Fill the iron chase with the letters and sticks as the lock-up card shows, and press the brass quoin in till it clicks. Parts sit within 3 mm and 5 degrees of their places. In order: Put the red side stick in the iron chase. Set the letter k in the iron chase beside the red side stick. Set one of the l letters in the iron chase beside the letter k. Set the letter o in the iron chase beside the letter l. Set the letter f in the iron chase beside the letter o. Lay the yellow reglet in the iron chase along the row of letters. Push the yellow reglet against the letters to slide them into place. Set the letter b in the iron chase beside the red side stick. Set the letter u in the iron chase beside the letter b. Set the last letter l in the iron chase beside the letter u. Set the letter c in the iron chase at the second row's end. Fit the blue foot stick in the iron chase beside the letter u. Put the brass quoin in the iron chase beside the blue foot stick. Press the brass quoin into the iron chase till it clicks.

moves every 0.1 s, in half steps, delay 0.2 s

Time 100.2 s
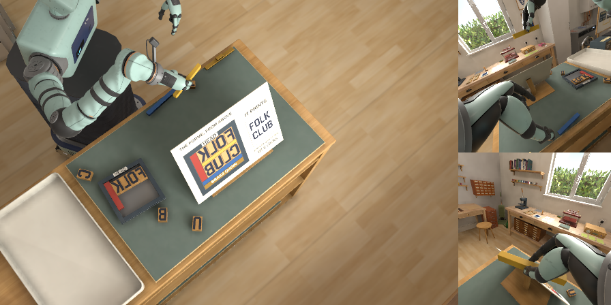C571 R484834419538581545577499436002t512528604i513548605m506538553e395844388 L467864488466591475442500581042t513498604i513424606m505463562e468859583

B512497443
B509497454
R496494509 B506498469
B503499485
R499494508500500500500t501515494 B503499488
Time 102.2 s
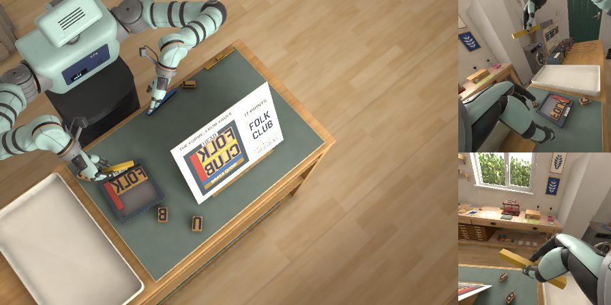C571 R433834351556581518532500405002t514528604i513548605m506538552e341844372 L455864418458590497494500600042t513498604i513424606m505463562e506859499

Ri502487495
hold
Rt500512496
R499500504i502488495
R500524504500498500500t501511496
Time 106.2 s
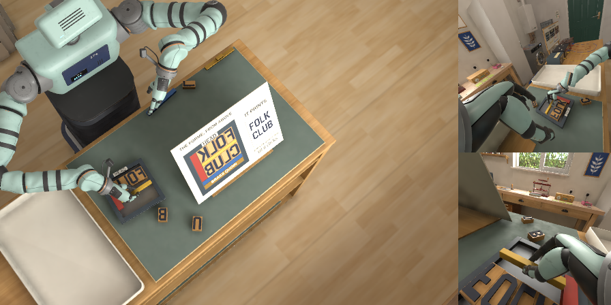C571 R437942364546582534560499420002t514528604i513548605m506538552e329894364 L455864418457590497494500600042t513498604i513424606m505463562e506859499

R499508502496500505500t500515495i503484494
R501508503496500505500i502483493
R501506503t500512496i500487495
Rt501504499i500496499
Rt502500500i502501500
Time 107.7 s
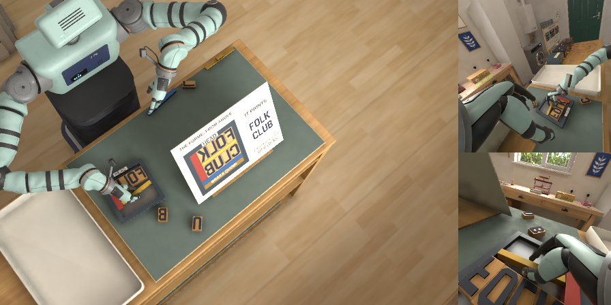C571 R437945364542585532561500420008t514525605i514554606m506536557e331895364 L455864418458590497494500600042t513498604i513424606m505463562e506859499

R495476507541500533500m500500502
R498488506545500534500
R500498506528500521500t500496500m500500502
R496504509511500506500
R489506517t500499500
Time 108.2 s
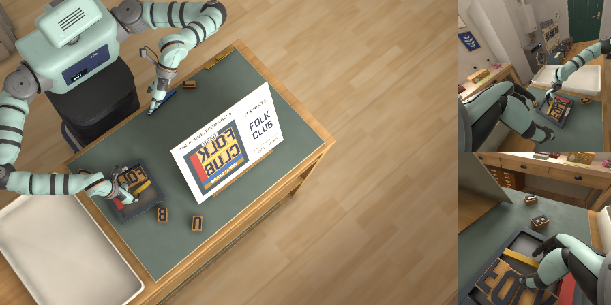C571 R436941366522579557556538426027t513512605i513567606m506536561e338885362 L455864418458590497494500600042t513498604i513424606m505463562e506859499

R483502523
R481498527
R484498526
R487498523
R488498519
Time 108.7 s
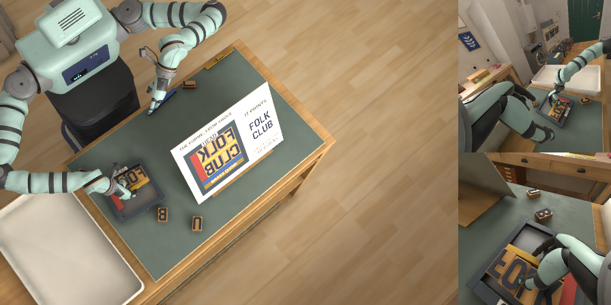C571 R432943371522578559555540427028t513511605i513567606m506536562e337885362 L455864418458590497494500600042t513498604i513424606m505463562e506859499

R493498512i500500499
hold
hold
hold
R499472502
R501450498498502499500t500497500i500502501
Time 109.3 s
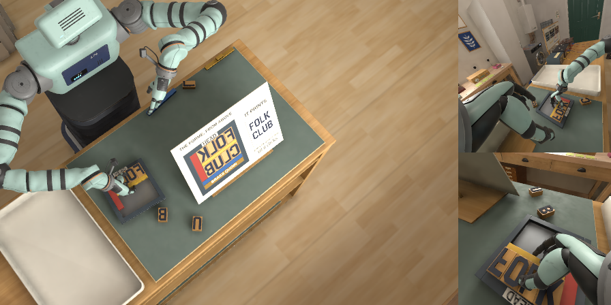C571 R431943374522578559555540427028t513511605i513568605m506536563e335885363 L455864418457590497494500600042t513498604i513424606m505463562e506859499

R515456482493512497500t500492500i500508501
R532470461483524494500t500491500i500509500
R546480447477534493500
R551484440475540493500
R553492439472542494500i500501500
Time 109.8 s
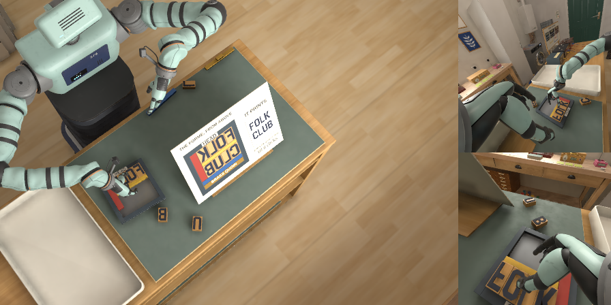C571 R435935369529581552549534420037t513505605i513574606m506536563e336880363 L455864418458591497494500600042t513498604i513424606m505463562e506859499

R555500440472542496500
R551508445473540498500
R547514449475538499500
R539514459478530500500e570514512
R528512472484522502500
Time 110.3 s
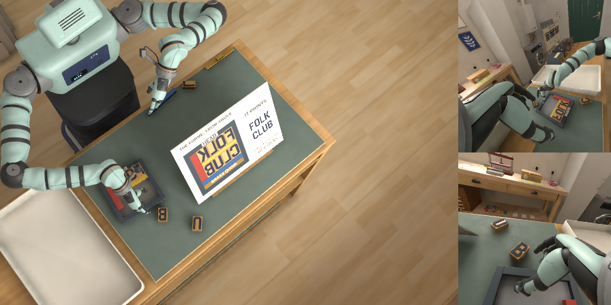C571 R450935351545588517516511402042t513502605i512577605m506536563e352882363 L455864418458591497494500600042t513498604i513424606m505463562e506859499

R512506485489512500500
hold
hold
hold
hold
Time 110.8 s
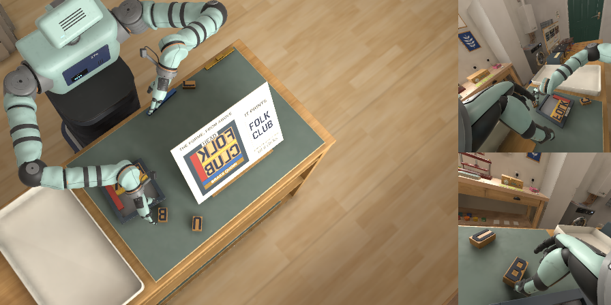C571 R456938344546589499499500400042t513502605i512577605m506536563e363884365 L455864418457590497494500600042t513498604i513424606m505463562e506859499

hold
hold
R512508502502498501500
R523520502
R521526502500498500500
R515526501500498500500
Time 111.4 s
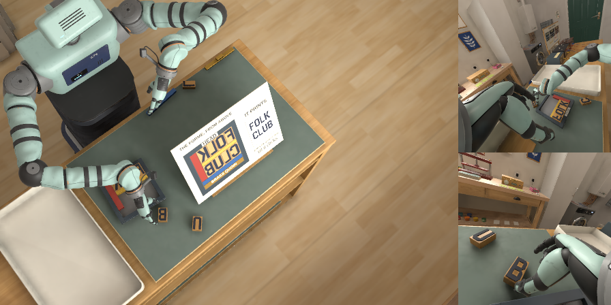C571 R457939344546589500499500400042t513502605i512577605m506536563e364885365 L455864418457590497494500600042t513498604i513424606m505463562e506859499

R508522501
R501516503t500502500i500497500
R497510503t500504500i500495500
R497506501t500504500i500495500
Rt500504500i500495500
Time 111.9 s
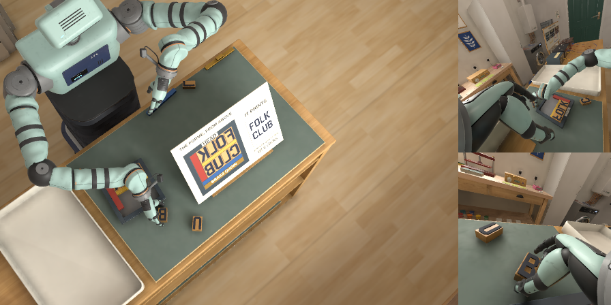C571 R462946344545589501501500400042t513502605i513577605m506536563e368890367 L455864418457590497494500600042t513498604i513424606m505463562e506859499

Rt500504500i500495500
hold
Rt500503500
Rt500499500i500499500
Rt501519498i502480497m500500498
R497496501t503538490i505462488m500500497
R496496500t505548482i507455480
Rt504541487i506462485m500500497
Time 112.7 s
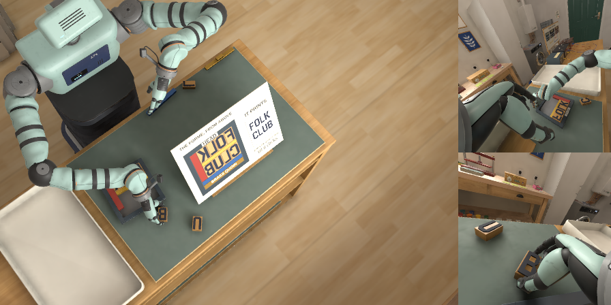C571 R461947344545589501501500400031t513508605i513568605m506536562e368890367 L455864418457590497494500600042t513498604i513424606m505463562e506859499

Rt503536489i506466488m500500497
Rt501528494i504473493
Rt500520496i503480496m500500497
R499484504t499511499i502488499
R499460504t499509499i502491499m500500497
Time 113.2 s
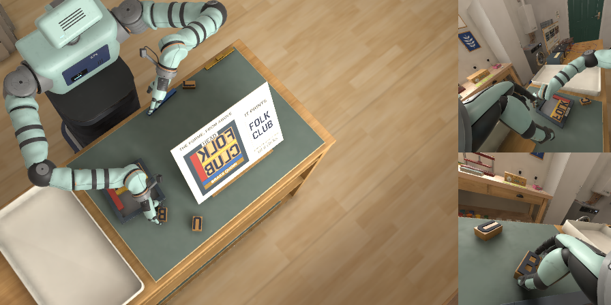C571 R461947344545589501501500400029t513510605i512566605m506536558e368890367 L455864418457590497494500600042t513498604i513424606m505463562e506859499

R487446506500494500500t499507500i501493500
R468442511500486500500t500506500i500494500m500501499e460462487
R439452520500472500500t500506500i500496500m500501501
R412470529500458500500t501507500i500494499m500500502
R399488534502452501500t501511499i501490498
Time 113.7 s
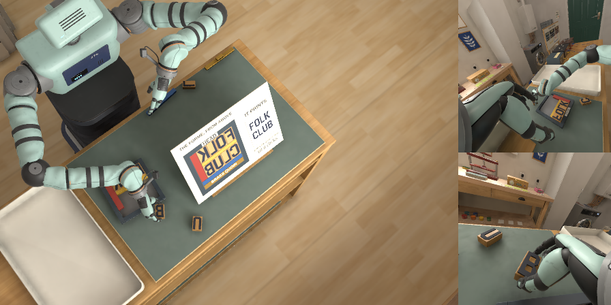C571 R458937345545589503506500400031t512508605i513567606m506537554e363884365 L455864418457590497494500600042t513498604i513424606m505463562e506859499

R400504532502450501500t502517498i502484497
R417514528502458501500t502521497i502481496m500501499
R438516523502468501500i502481497m500500498
R459512517502478501500t501517498i501484498
Rt501514499i501487499m500500498
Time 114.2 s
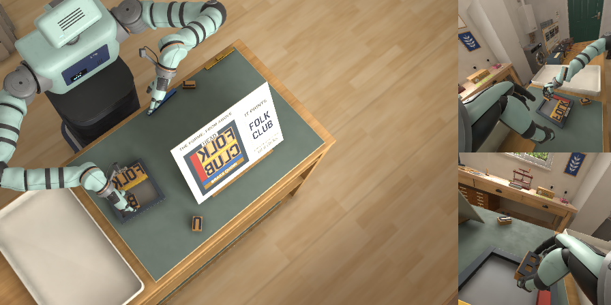C571 R434935353541589520545500411030t512509605i513567605m506537556e333880363 L454864418458590497494500600042t513498604i513424606m505463562e506859499

Rt501511499i501489499
Rt501509499i501491499m500501499
Rt501508500i501492499
Rt501507500i500492499m500500501
Rt501509500i500491499
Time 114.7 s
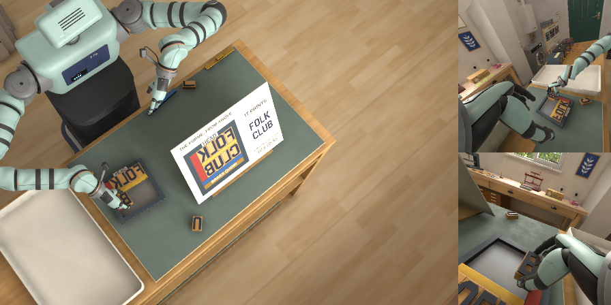C571 R429937355538589524553500415031t513509604i513567606m506537553e327880364 L455864418457590497494500600042t513498604i513424606m505463562e506859499

Rt501513499i501489499
Rt501519497i502483497
Rt501521497i502481496m500500499
Rt501520497
R499498502t501515498i501484497
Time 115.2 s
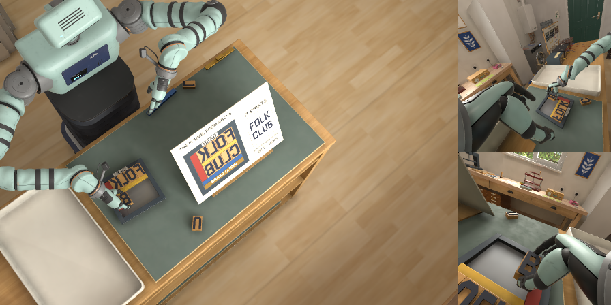C571 R429937355538589524553501415030t513509605i513567605m506537554e327879364 L455864418458590497494500600042t513498604i513424606m505463562e506859499

Rt501512499i501488499
Rt500509499i501491499
Rt500508499i501492499
Rt500507499i501492499m500500501
R499500504t500509499i501491499
R500510504t501511499i501490499
R502522505t501513499i501489499m500500499e510512497
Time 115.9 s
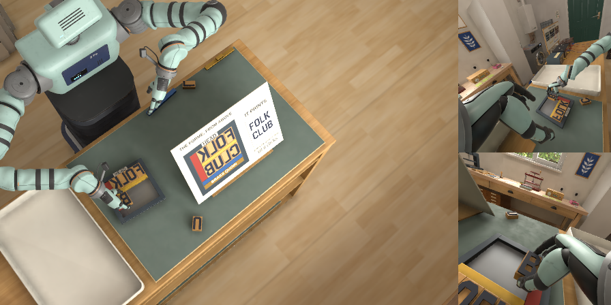C571 R429937355538589524553501415032t513508604i513567605m506537553e327880364 L455864418457590497494500600042t513498604i513424606m505463562e506859499

R500526504t501512499e510512497
R499522504t501511500
R494514500498500499500i501490499
R493504497t501510500
R494500500t500510499
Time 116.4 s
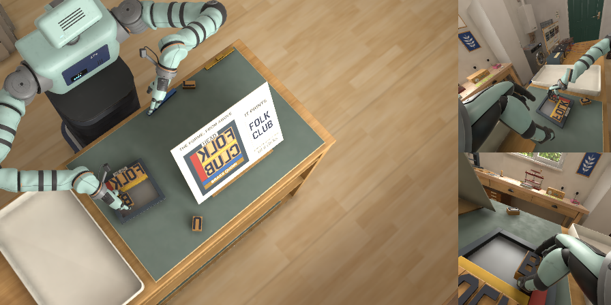C571 R429943356538589525553501415031t513509604i513567605m506537553e328882364 L455864418457590497494500600042t513498604i513424606m505463562e506859499

R497500503t500509499i500492499
Rt500503500i500497500
Rt500499500i500501500
Rt500498500i500501500
Rt500498500i500502500
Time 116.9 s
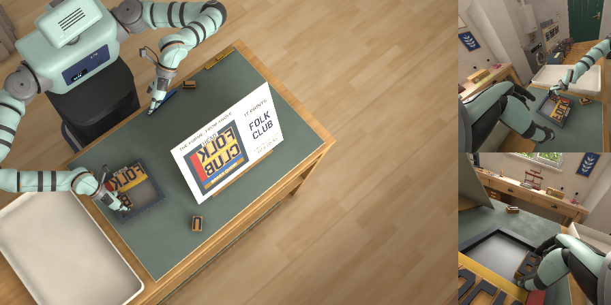C571 R428945355538589524553500415032t513508604i512567605m506537553e327883364 L455864418458590497494500600042t513498604i513424606m505463562e506859499

Rt500497500i500502500
Rt500496500i500504500
Rt500496500i500503500
R501496503t500496500
Rt500496500
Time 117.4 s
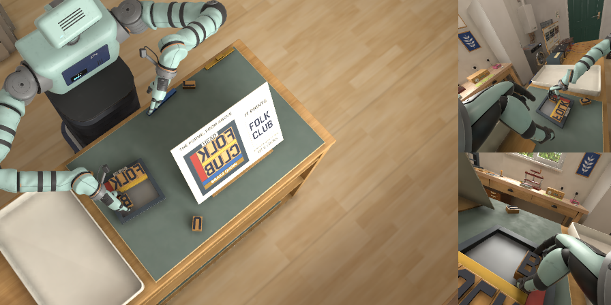C571 R428945355538589524553500415036t513506605i513571605m506537553e327883364 L455864418457590497494500600042t513498604i513424606m505463562e506859499

R499496502504500501500t500496500
R500490500517500511500t500496500
R500484500528500517500t500495500
R497486507519498512500t500497500m500500501
R492492516507498505500t500501500i500501500m500500502
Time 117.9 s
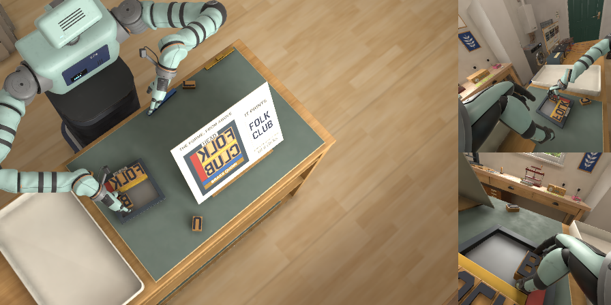C571 R428944355535589529553507415039t513504605i512572605m506537553e329881363 L455864418458590497494500600042t513498604i513424606m505463562e506859499

R486494520t500504500m500500505
R487496518m500499504
R493496512m500499504
hold
Rm500500501
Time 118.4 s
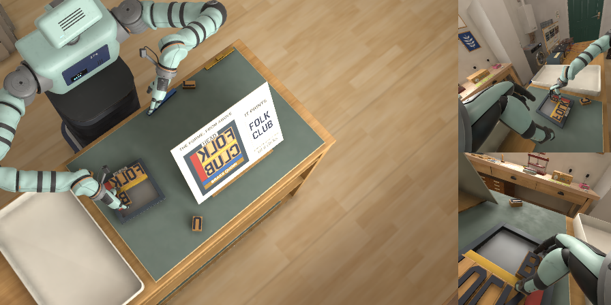C571 R426943359530588537553517417038t513505605i512573605m506537557e329878364 L455864418457590497494500600042t513498604i513424606m505463562e506859499

Rt500498499
R499494504
R499474504
R504454500500502500500t500494500i500503500m500500501
R532456489500512494500t500496500m500500502
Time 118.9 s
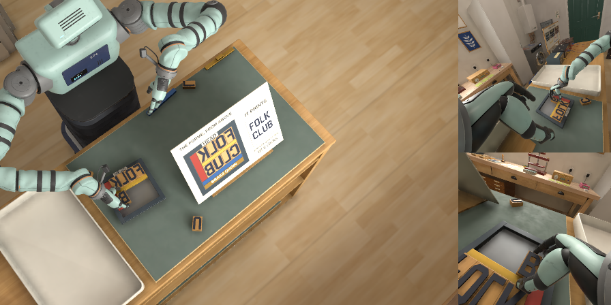C571 R426942359530588538553517417037t513506604i512574605m506536559e329878364 L455864418457590497494500600042t513498604i513424606m505463562e506859499

R562468477500520489500m500500503
R586474466499526485500e570512490
R600476461498532482500e584516493
R605484461496534481500e591524498
R604494463493534480500e597534505
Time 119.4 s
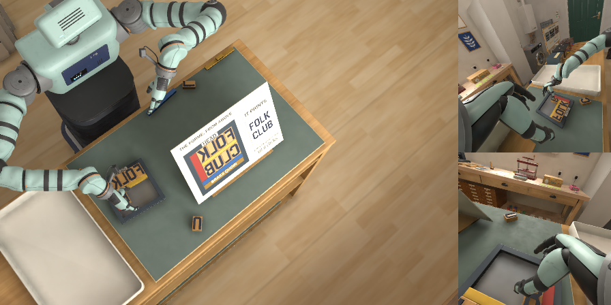C571 R438933354541585533543514411043t513501604i512577605m506536561e337876363 L455864418458591497494500600042t513498604i513424606m505463562e506859499

R604504463493532480500e600544512
R604512463493532480500m500500501e605548523
R597522464492532482500e603552533
R587526469491528484500e598550541
R569522477492522486500e584542543
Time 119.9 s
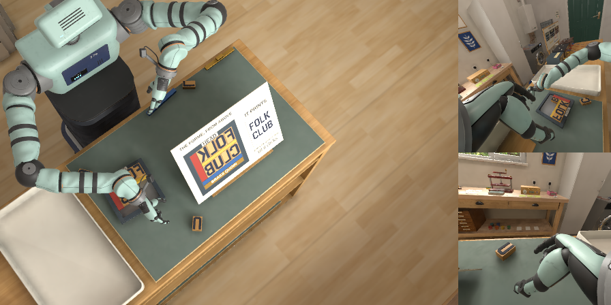C571 R468933342562577515516506401043t513501604i512577605m506536562e364885365 L455864418458591497494500600042t513498604i513424606m505463562e506859499

R547516484494516489500e564530539
R523508491e538518525
R504500500497504497500
Rt500501500
hold
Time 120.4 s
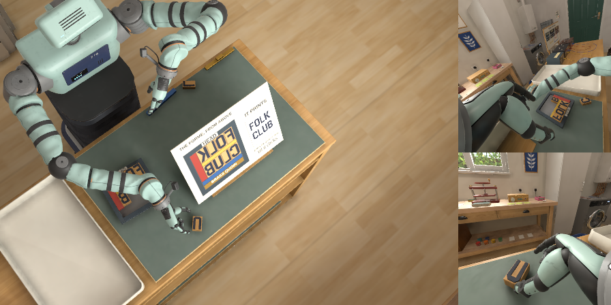C571 R486938335570571500499501400043t513501604i512577605m506536563e383893374 L455864418457590497494500600042t513498604i513424606m505463562e506859499

hold
hold
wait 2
R495496502
hold
R496496500
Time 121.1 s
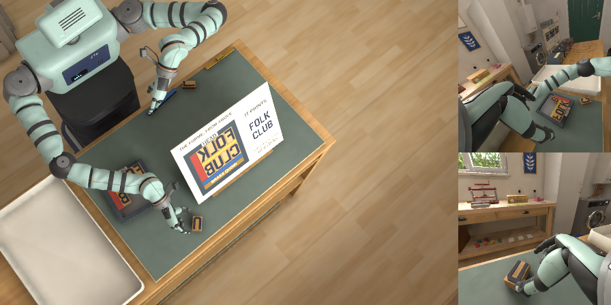C571 R486938335571571499498500400042t513502604i512577605m506536563e383894374 L455864418457590497494500600042t513498604i513424606m505463562e506859499

hold
hold
R514506503500502500500
R531518503500504500500
R531524503500504500500
R522526504
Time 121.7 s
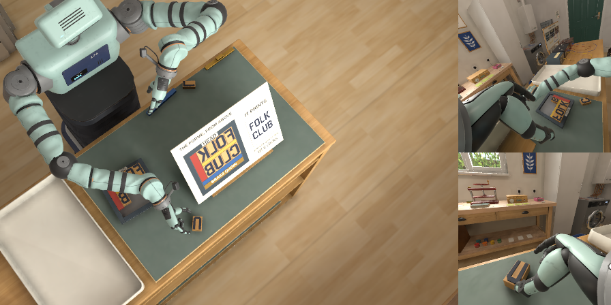C571 R487939335571571499498500400042t513502604i512577605m506536563e384894375 L455864418458590497494500600042t513498604i513424606m505463562e506859499

R509522504498502499500
R499516502t500504500i500497500
R497510503t500506500i500495500
R495504502
R495500502t500505500i500495500
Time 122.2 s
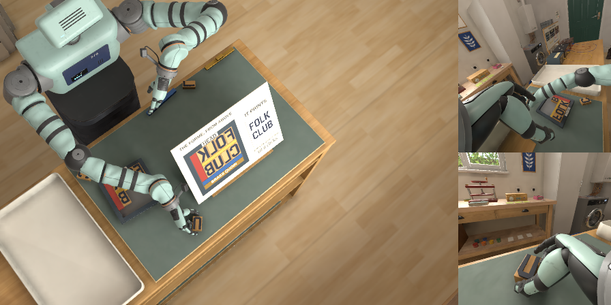C571 R492946335571571497496500400042t513502604i512576605m506536563e393899383 L455864418457590497494500600042t513498604i513424606m505463562e506859499

Rt499504500i500495500
Rt500500501i500499500
Rt501514499i502486499m500500499
R497492503t503534492i504467491m500500497
R497472503t505549480i506453479
R492450503499498502500t504544483i505457482m500500497
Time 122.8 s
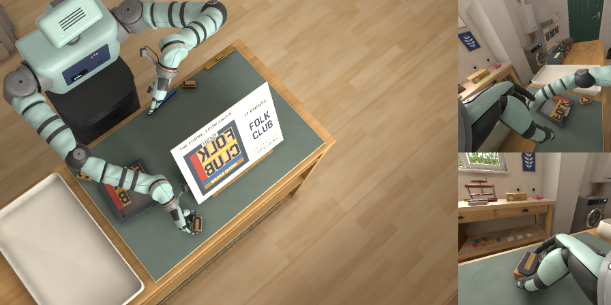C571 R492947335571571497495500400031t513509605i513569605m506536562e393900383 L455864418457590497494500600042t513498604i513424606m505463562e506859499

R477444509500488504500t504539487i504462486m500500497
R462448520501476509500t503531492i502468491e444460451
R442458534499460513500t502523495i502476495m500500497e423456443
R425470544498448516500t501515498i503484498e409458446
R424474554497442518500t500511498i503488499m500500497
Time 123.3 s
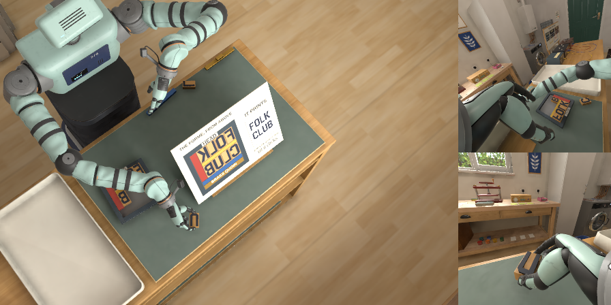C571 R489937338568573502504499400028t513511605i511568605m506536558e385893375 L455864418457590497494500600042t513498604i513424606m505463562e506859499

R428478560495438518500t500509499i502491499
R435482565494438515500t499507499i501493499
R440484567495438513500t500506500i501495500m500501499
R444488573496438511500t500505500m500501501
R447490576495438507500t501508500i501492500
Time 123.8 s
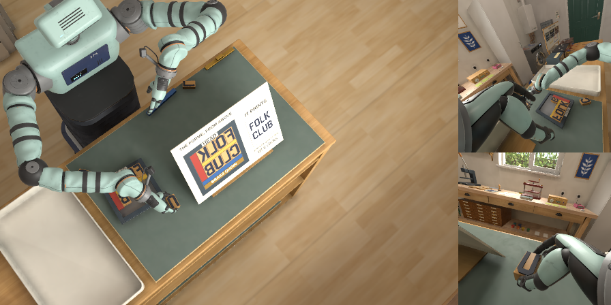C571 R469931353547583529554499416030t513510604i513568605m506536554e362882365 L455864418457590497494500600042t513498604i513424606m505463562e506859499

R451494578499436504500t501513499i501487499
R454500581502436501500t501520497i501481497
R457504584504436500500t502523496i502478496m500500499
R461506586507438498500t502522496i502479496m500500498
R465512587511438500500t501519497i501482497
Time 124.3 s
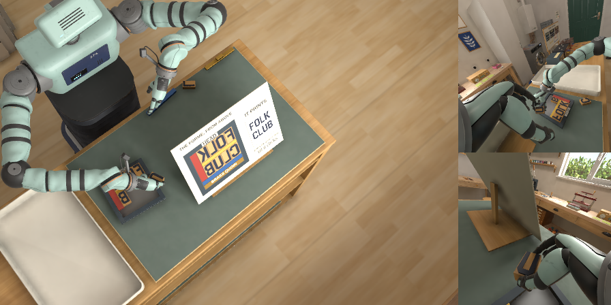C571 R455930374520587546592500460030t513510605i513568606m506537555e351882363 L455864418457590497494500600042t513498604i513424606m505463562e506859499

R467516588513438501500t501515498i501485498
R468518589516438502500t501512498i501487498m500500499
R470520589518440503500t501510499i501490499
R473522588519440505500t501509499i501491499
R475524587519442507500i500492499e561534519
